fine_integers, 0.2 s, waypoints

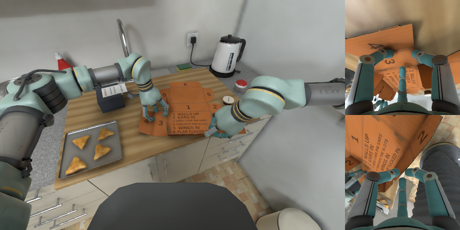R 412 -149 103, 25 27 -93, -96 -2 -27, 14, tips 0 -15 145, 13 7 145, -13 8 145. L 551 68 53, -3 -22 -98, 95 31 -10, 45, tips 0 31 147, 27 -15 146, -26 -15 147. Base. Head 0 47. Camera 104 -1 527, 68 0 -73, 0 -100 0
41247,-14902,10298,-20117,18902,24,1437,0,-1537,14540,1278,745,14516,-1333,770,14487,55139,6825,5268,17626,24590,-2998,4544,0,3136,14705,2687,-1464,14646,-2605,-1527,14677,0,0,0,-5,8185

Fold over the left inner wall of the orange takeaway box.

41966,-14315,8210,-20116,18971,-14,542,0,-915,14188,606,308,14127,-659,373,14144,54953,6934,4521,17603,24744,-3154,4467,0,2841,14705,2936,-1163,14731,-2639,-1531,14609,-9,-7,0,-30,8177
